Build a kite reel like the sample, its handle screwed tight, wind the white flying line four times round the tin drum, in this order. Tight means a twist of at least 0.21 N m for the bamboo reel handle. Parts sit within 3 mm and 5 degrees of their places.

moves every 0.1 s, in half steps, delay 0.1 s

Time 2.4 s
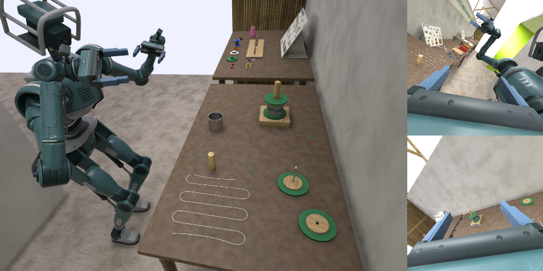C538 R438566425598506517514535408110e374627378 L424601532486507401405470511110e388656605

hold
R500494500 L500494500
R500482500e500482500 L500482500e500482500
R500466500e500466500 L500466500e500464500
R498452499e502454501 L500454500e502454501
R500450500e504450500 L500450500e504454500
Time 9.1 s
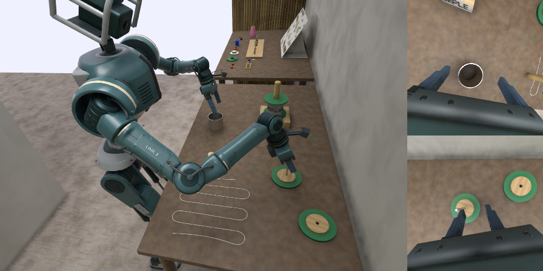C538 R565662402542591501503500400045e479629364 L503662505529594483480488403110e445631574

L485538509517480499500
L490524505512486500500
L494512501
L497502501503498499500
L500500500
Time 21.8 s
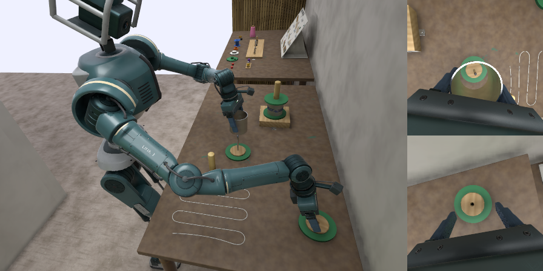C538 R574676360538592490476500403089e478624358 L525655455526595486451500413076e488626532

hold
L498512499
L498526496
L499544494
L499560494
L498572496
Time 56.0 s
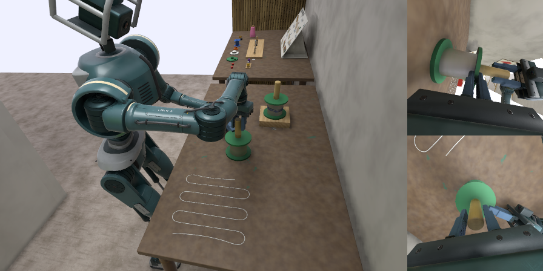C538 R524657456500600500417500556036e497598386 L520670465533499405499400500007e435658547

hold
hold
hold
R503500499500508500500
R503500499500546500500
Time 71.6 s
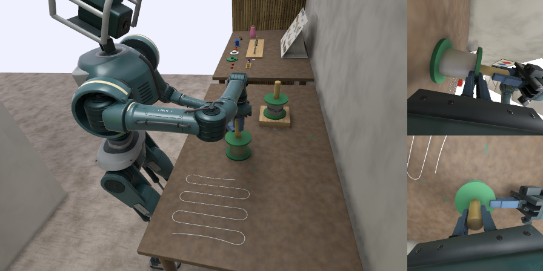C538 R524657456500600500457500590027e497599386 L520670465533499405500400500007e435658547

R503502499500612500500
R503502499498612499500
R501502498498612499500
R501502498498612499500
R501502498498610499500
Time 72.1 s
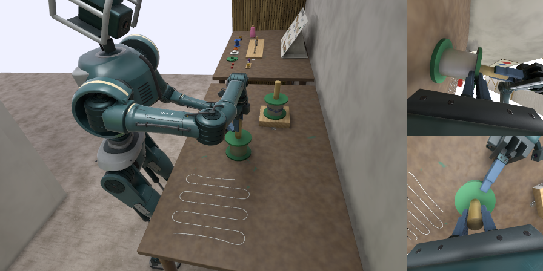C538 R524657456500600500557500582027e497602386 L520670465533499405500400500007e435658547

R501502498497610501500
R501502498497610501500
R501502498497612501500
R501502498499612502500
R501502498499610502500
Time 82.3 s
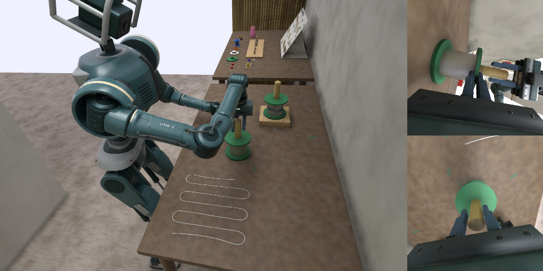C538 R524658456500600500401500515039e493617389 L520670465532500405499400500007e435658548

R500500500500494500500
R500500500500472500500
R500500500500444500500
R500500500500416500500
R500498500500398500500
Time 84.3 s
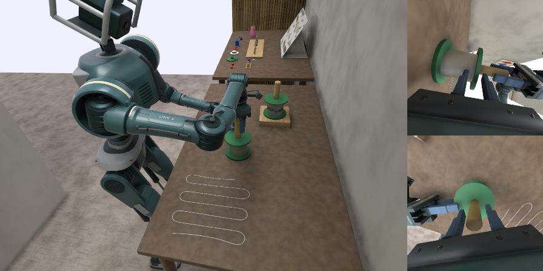C538 R524657456500600500544500410046e496606387 L520671466533500405499400500030e434657548

R499430497502500501500 L478494552502500501500
R497438486504504500500 L478486541507500500500
R493460470510508499500 L483478522514500500500
R491490451519514500500 L488472497526500500500e507462548
R489514436526520500500 L491464477535502501500e531450556
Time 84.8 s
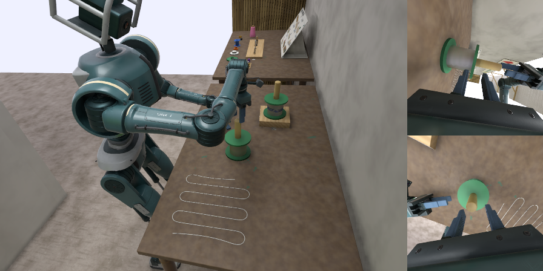C538 R524642453501600504542503409046e496600382 L515668477533505406500400494030e429652558

R487526427531522501500 L493458467538504501500e554438556
R487528425529522502500 L492458464536504500500
R487528425528522504500 L493462462536504500500
R486528426530520505500 L492470461537504502500
R487528425530520505500 L491480459537504502500
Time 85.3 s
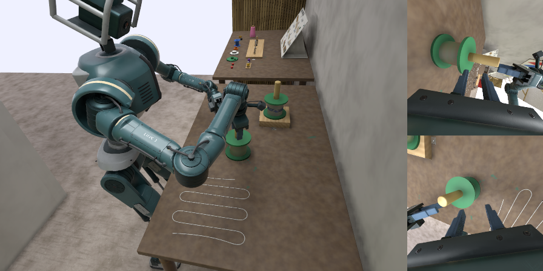C538 R520648434503595530523528407046e482610353 L513657468530536412498408462030e443637570

R488528423530520505497 L492490457537506502500
R487526425531520508500 L493498455537506502500
R487526425530520510500 L493504452537506502500
R487526425530518510500 L491510451537508502500
R486526422530518510500 L490516453537510502500
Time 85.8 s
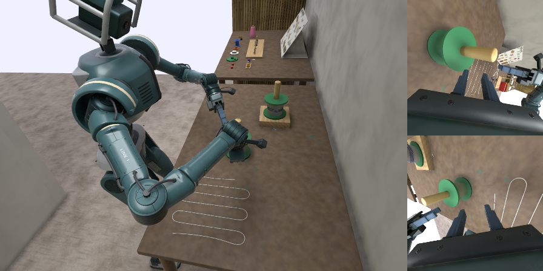C538 R516655413506583555503555416043e457613333 L510654456525564428496426433030e461637560

R486526422531518511500 L488520452536510504500
R487524425530516512500 L488524449534510506500
R487524425530514512500 L489528447534510506500
R487522427530514512500 L489530447534512506500
R491518444524510511500 L488532449536512507500
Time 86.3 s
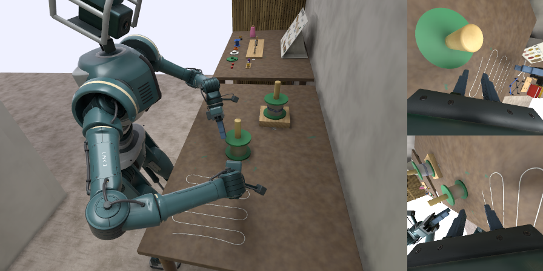C538 R512662392508565576484576437043e439609325 L507660442517586451491452413030e479636538

R493512462515506507500 L488534449535512508500
R496506483507502504500 L489534447533512507500
L488532449532512509500
L488532449532512509500
L488532452530512510500
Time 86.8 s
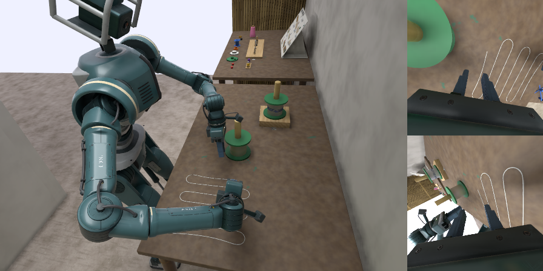C538 R511665383509555583477582448043e436610324 L504670428507598481482482403030e488631511

L492524461523510508500
L495514475516506505500
L498506489506504502500
R500500500 L498502496
L500500500500500500500
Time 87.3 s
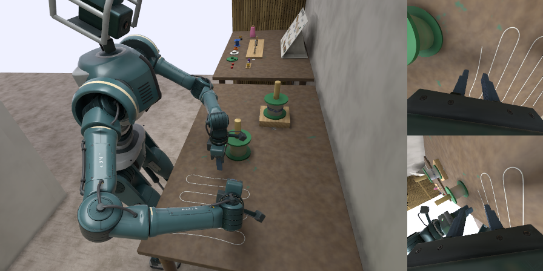C538 R511665383509555583477582448043e436610324 L502675419500600500475500403030e488627493

L500500500
hold
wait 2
L499512497500498500500
L499526494500496500500
L498542492500494500500
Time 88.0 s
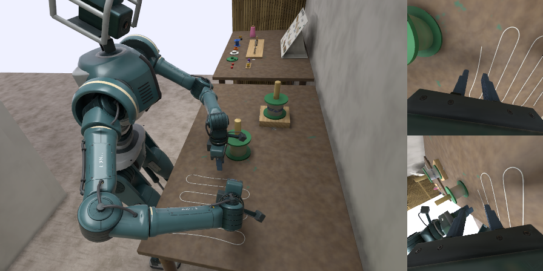C538 R511665383509555583477582448043e436610324 L502676419500600500475500403030e488627493

L498552489500492500500
L497550491500494500500
L499542494500496500500
L499534497
L498528499
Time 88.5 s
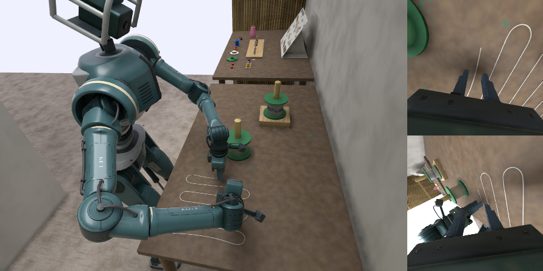C538 R511665383509555583477582448043e436610324 L501688416500600500481500402030e484631490

L500520500
L500512500
hold
hold
L500508500
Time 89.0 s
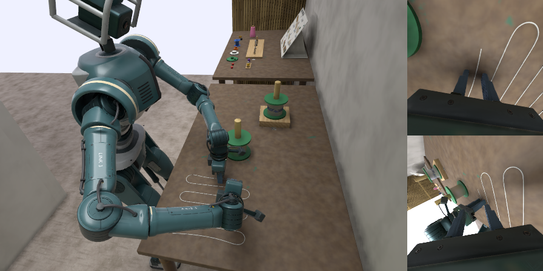C538 R511665383509555583477582448043e436610324 L501692416500600500481500402030e483632490

L500506500500500500471
hold
hold
hold
L501504503
hold
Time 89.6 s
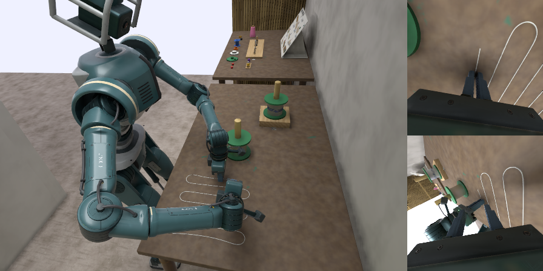C538 R511665383509555583477582448043e436610324 L501692416500600499480499402002e483632490

hold
L503500502497502501500
L504496500492508502500
R500506507 L506488494483514501500
R500512514 L507482490476518501500
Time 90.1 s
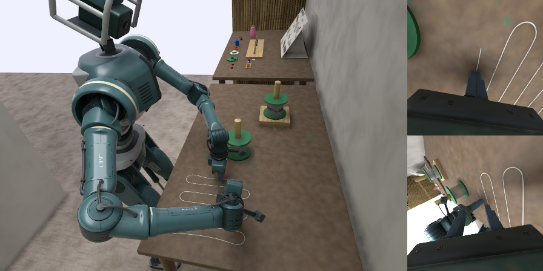C538 R511665383509555583477582448043e436610324 L501692416500600497478497403000e484633491

R500518522 L506480487471522500500
R501524527 L507478485469522499500
R502526530 L506480483471522500500
R502526530 L509480479471522498500
R502520523 L508480477470520495500
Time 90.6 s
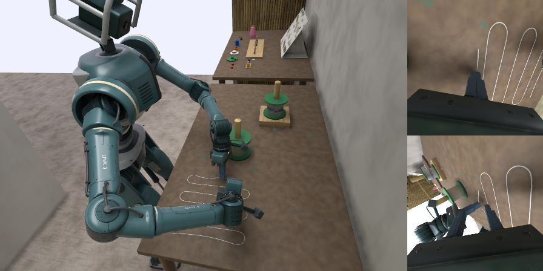C538 R511670389509555583477582448043e438613326 L503686412496596472460473413000e485634501

R501514517 L508480477470520495500
L508480477472520496500
L508482477473518494500
L506486483477514495500
L502490489483510496500
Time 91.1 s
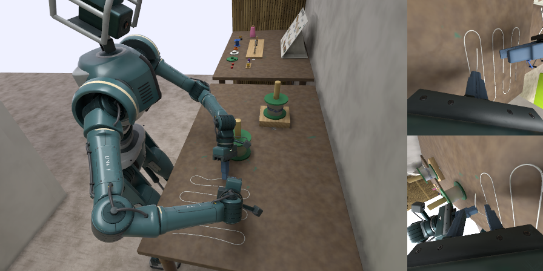C538 R512673393509555583477582448043e439616327 L505681406493585448443454432000e484637506

L502494494
hold
hold
hold
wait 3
R506504506501498503500
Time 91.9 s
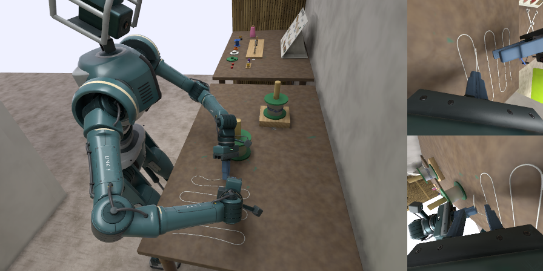C538 R512673393509555583477582448043e439616327 L505679405491581442439450438000e483637507

R512508510501492506496
R517514518505486508500
R516520527505482510490
R505522532506480513500
R497518534506480513497
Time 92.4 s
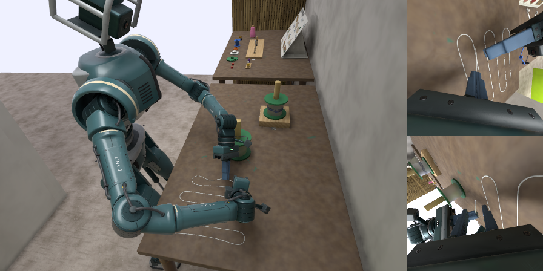C538 R515677398496553585477582448031e447622332 L505679405491581442439450438000e483637507

R493514526503486509500
R495510516501490506500
R497504508
hold
hold
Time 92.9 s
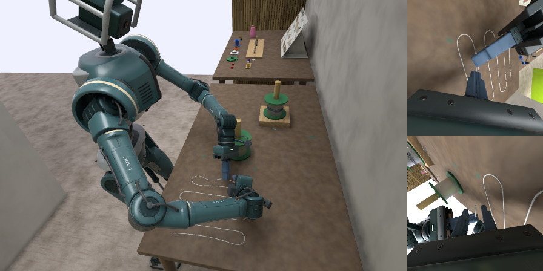C538 R514679403483550585477582447028e454627338 L505679405491581442439450438000e483637507

R498500499502500501472
hold
hold
hold
hold
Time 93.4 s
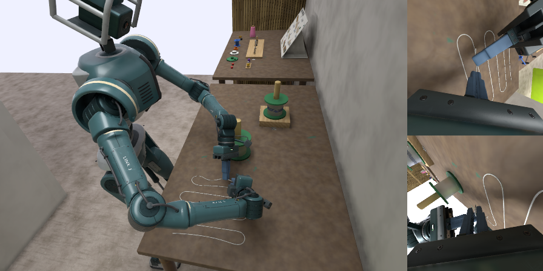C538 R514679403483549585477582448003e454627338 L505679405491581442439450438000e483637507

hold
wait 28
L500500500500500500516
hold
hold
hold
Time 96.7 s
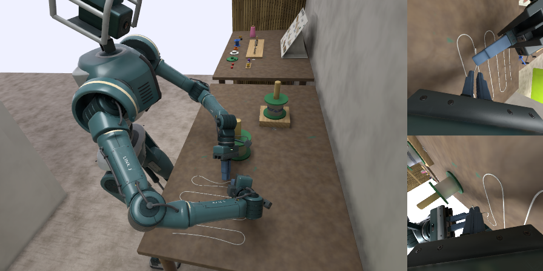C538 R514679403483549585477582448000e454627338 L505679405491581442439450438012e483637507

hold
L501492503
L500476507
R498502506496502500500 L500454514
R496502517489504498500 L501434524501502498511
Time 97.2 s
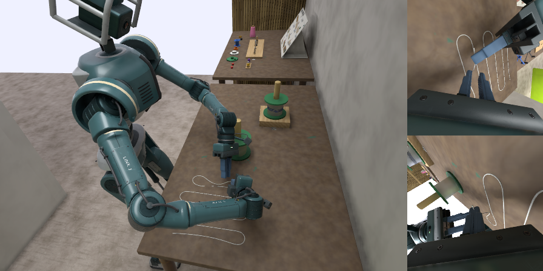C538 R514679403483550585476582448000e454627338 L505676406491581442439450438016e484637508

R494500532479506496500 L497424541499504494500e513482539
R490500546471508493500 L492424557497508493500
R489500538476508494500 L492446549497508493500
R496500517 L498478522
L499498502
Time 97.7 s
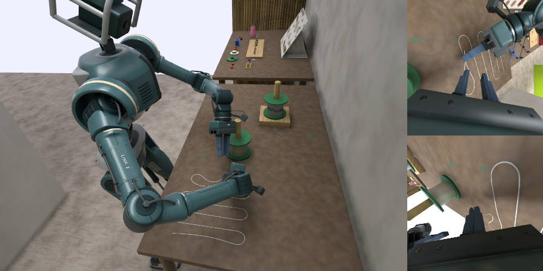C538 R511680411491566575476572434000e453623335 L504659417493581441434452442027e487632519

R500500500
hold
hold
R501500503497500501500 L498496506500502500512
R495502523485506497500 L493472536499506494500
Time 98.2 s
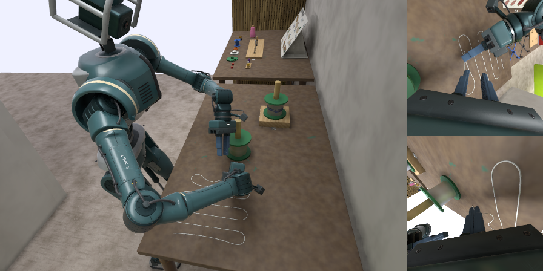C538 R511680411491566575476571434000e453623335 L504659417493581442434452442027e487632519

R487502546471510493500 L489446569496510488520
R481502555465512492500 L488438585495514485500
R483502556465512492500 L490444586497514486514
R484504554465512492500 L498454584497514486500
R482504553463514491500 L506464587497514486506
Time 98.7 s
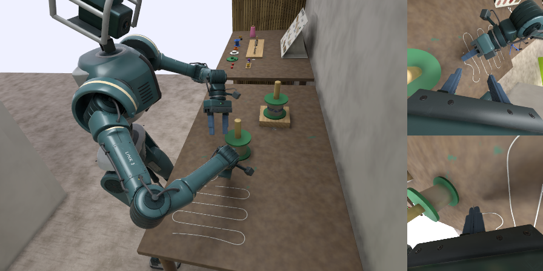C538 R508680424502584555473553420000e458621337 L502645436496580440423459451062e486628536

R483504551464514489500 L513476590497514486500
R483502551466514490500 L521486590497514486500
R483502551466514490500 L528496589497514486500
R481502555464514489500 L534506591497514486500
R481502559469514489500 L540514593497514486500
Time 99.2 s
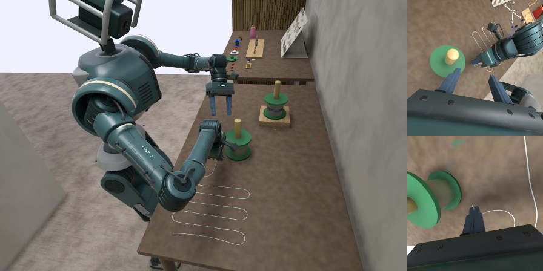C538 R503681438515596523466527410000e472625351 L508641461499578438413469462065e477623557

R478500567475512491500 L545520593497514486500
R475500579484506495500e540516604 L547524593498514484500
R476500592493502496500e531512603 L547526593498512484500
R490500601 L549526594498512484500
R501500605499500497500 L549528594498514484500
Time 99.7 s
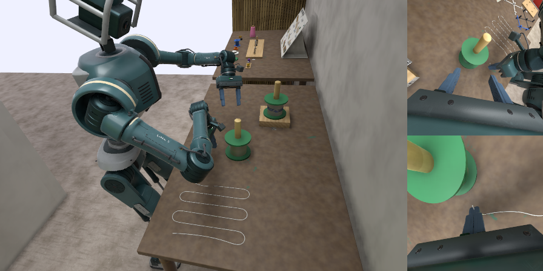C538 R497681460523597506461515409000e484631379 L520647486502577436405481474065e465620570

R518500605 L548528591498514484500
R536500599502500497500 L550526592498512484500
R555500592503500495500 L550528592499512483500
R569500581503500495500 L546526587499512483500
R584498566503500495500 L535520568499510487500
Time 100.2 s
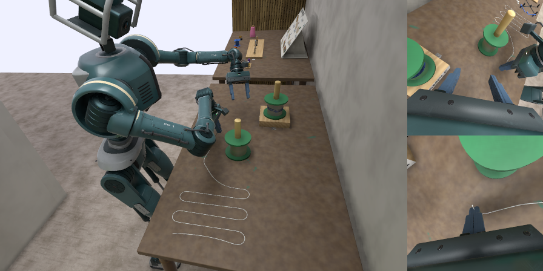C538 R507682487526596506461516409000e487630406 L534655511505575434401495486065e460619573

R593498551503500495500 L523512546500506493500
R601500532503498495500 L512506522500502496500
R607500515503498495500
R607500493503500495500
R606498476503500495500
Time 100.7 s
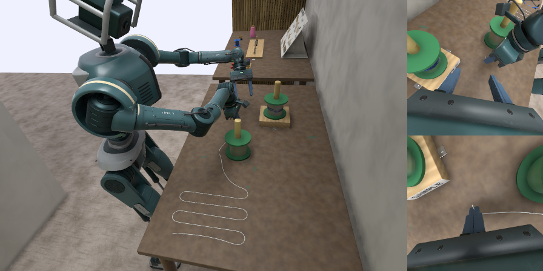C538 R533681497529595507462519410000e486622423 L539657520507574433400500490065e461619572

R600498455
R595500442502500497500
R584500426
R572500415
R556500405
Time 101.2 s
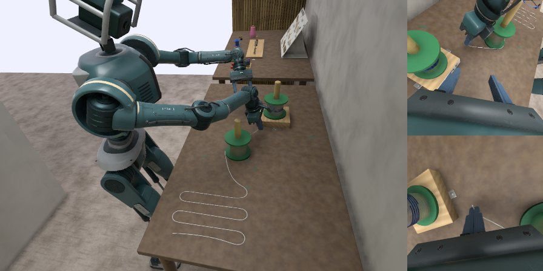C538 R557681482531595508462520410000e488617425 L539657520507574433400500490065e461619572

R541500400500500500500
R521500397499500502500
R501500396
R481500397500500504500
R461502401
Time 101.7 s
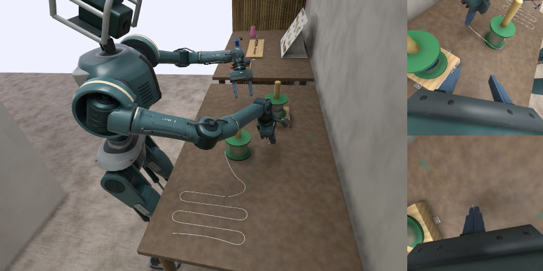C538 R563681454530595508462520410000e493619401 L539657520507574433400500490065e461619572

R443502411500500504500
R430502421498500506500
R415502436498500506500
R404502450498500506500
R397502467498500506500
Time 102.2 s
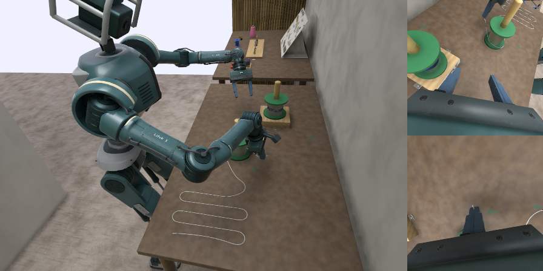C538 R545681433526596508461518410000e486622371 L539657520507574433400500490065e461619572

R394500484498500506500
R394502505
R394502524498500503500
R401502543498500503500
R408502557500500504500
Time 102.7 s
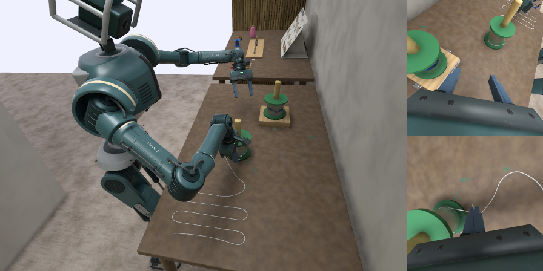C538 R516681433524597506461515409000e478626358 L539657520507574433400500490065e461619572

R420500572
R433500585499500502500
R450500596
R465502601500500500500
R484500606501500498500
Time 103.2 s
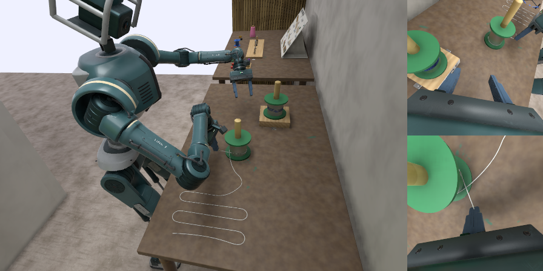C538 R498681455522597506460515409000e481633374 L539657520507574433400500490065e461619572

R503500606
R523500605502500497500
R539500599503500495500
R556498591
R572498580503498495500
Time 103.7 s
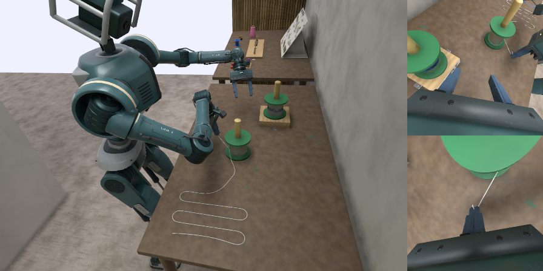C538 R503682483525597506460516410000e484634402 L539657520507574433400500490065e461619572

R586500565502498494500
R596500550502500494500
R604498531503500495500
R608498510503500495500
R612498489503500495500
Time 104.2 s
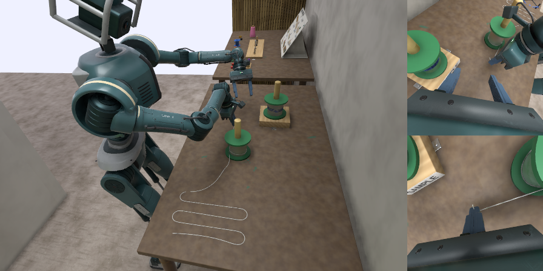C538 R528682497528596507461518410000e485626422 L539657520507574433400500490065e461619572

R609498471503500495500 L499500497
R600498453 L497498486
R593500437502500497500 L493494467
R584500421 L484490440
R569500411 L478486419
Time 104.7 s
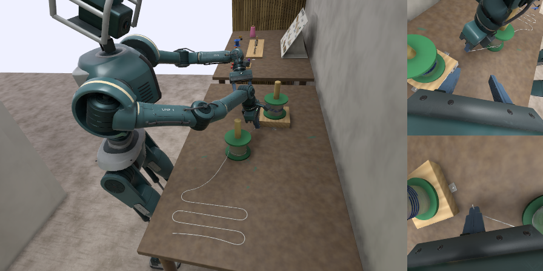C538 R554681486530595509462520410000e487618426 L538657515507574433400500490065e461620572

R552498405 L477482411
R536500400500500500500 L476482408
R517502397499500502500 L475482405502500501500
R498502396 L475482405
R476500397500500504500 L476482408
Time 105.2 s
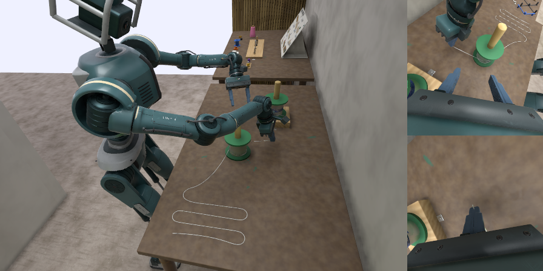C538 R564681459530595508462520410000e492619407 L531652490507575434400500490065e464622569

R464500405 L476484415
R463500428498500503500 L481488433
R473500454498500503500 L489492457
R485502479 L494496480
hold
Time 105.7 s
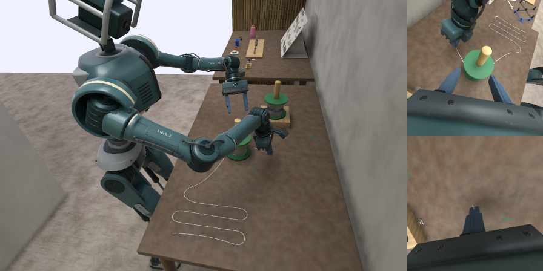C538 R556681439528596508462518410000e489623381 L526648472507575434400500490065e471624562

hold
R500500500
hold
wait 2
L498504484
L494508465
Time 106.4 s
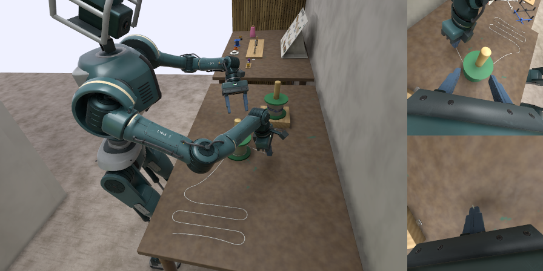C538 R556681439528596508461518410000e489623381 L526648472507574434400500490065e471624562

L490514446
L490520434
L494528436
L498532448
L500530467
